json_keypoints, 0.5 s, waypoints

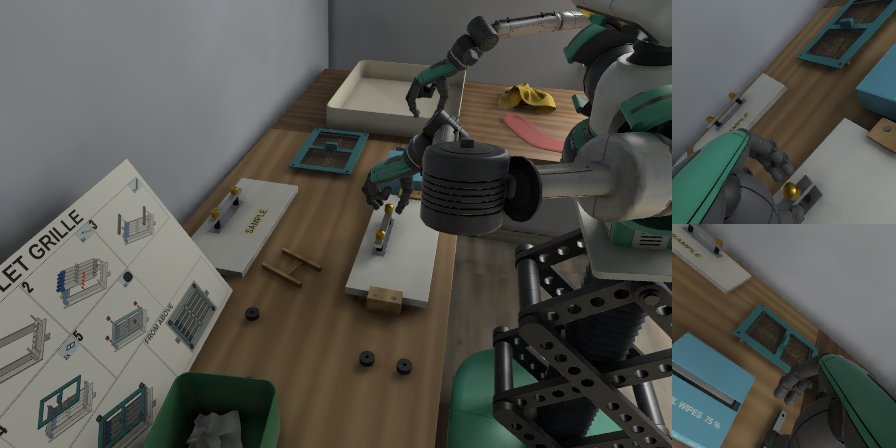R 411 -342 155, 0 -1 -100, 100 0 0, 34, tips 14 23 124, 24 71 126, 7 72 126, -10 40 66, -21 39 60. L 446 -8 78, -1 -1 -100, -97 25 1, 32, tips 15 -24 124, 24 -70 126, 7 -71 125, -10 -40 66, -22 -39 59. Camera 334 862 638, 21 -79 -57, -97 -25 0
{"right": {"points": [410.6, -340.6, 275.3, 383.7, -341.6, 155.3, 437.5, -341.7, 155.3], "thumb": [14.4, 22.5, 124.4], "index": [24.1, 71.1, 125.7], "middle": [6.7, 71.5, 125.6], "ring": [-9.6, 40.4, 65.9], "little": [-21.1, 39.1, 59.6]}, "left": {"points": [446.5, -7.0, 197.8, 420.6, -1.3, 78.0, 470.6, -14.4, 77.7], "thumb": [15.2, -23.6, 124.5], "index": [23.6, -69.7, 125.6], "middle": [6.7, -70.8, 125.3], "ring": [-9.9, -40.3, 65.7], "little": [-21.6, -39.3, 59.4]}}

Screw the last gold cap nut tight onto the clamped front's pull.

{"right": {"points": [410.8, -341.3, 274.9, 383.9, -342.2, 154.9, 437.7, -342.2, 154.9], "thumb": [14.5, 22.4, 124.4], "index": [24.0, 71.1, 125.7], "middle": [6.7, 71.6, 125.6], "ring": [-9.6, 40.1, 65.7], "little": [-20.9, 39.1, 59.7]}, "left": {"points": [446.5, -8.3, 198.6, 434.2, -20.4, 78.7, 456.5, 3.2, 78.5], "thumb": [15.3, -32.1, 124.5], "index": [23.6, -57.8, 125.6], "middle": [6.7, -60.8, 125.3], "ring": [-9.9, -40.3, 65.8], "little": [-20.8, -38.7, 59.6]}}
